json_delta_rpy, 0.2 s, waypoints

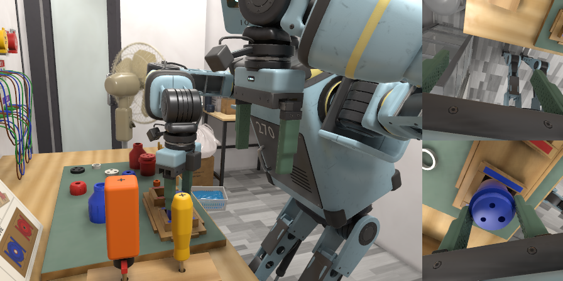R 420 108 84, 0 0 -100, -74 -68 0, 56. L 360 333 256, -1 0 -100, 0 -100 0, 110. Base. Camera 593 705 383, -37 -90 -25, -93 37 5

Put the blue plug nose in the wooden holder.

{"right": {"position": {"x": 0.0, "y": 0.0, "z": -3.7}, "grip": 0.62}}
